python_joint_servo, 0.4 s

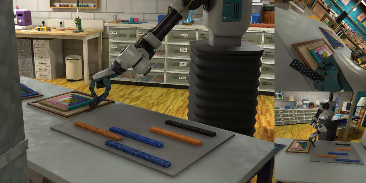R joints 1 43 92 -1 -105 100, 324 -594 900, -6 -13 -99, -27 -95 14, 18, tips 15 30 124, 24 62 126, 6 63 126, -10 42 58, -22 41 52. Torso joints 399. Base. Camera 1713 -434 1316, -96 0 -27, 0 100 0
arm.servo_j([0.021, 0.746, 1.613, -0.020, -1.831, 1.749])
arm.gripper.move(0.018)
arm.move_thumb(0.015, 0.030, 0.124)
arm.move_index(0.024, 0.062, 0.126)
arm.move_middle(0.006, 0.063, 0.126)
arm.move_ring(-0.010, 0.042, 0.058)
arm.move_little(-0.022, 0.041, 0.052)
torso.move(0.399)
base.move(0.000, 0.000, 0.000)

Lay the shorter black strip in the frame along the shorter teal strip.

arm.servo_j([0.204, 0.728, 1.311, -0.062, -1.863, 1.855])
arm.gripper.move(0.003)
arm.move_thumb(0.015, 0.038, 0.122)
arm.move_index(0.024, 0.058, 0.125)
arm.move_middle(0.006, 0.059, 0.124)
arm.move_little(-0.021, 0.040, 0.053)
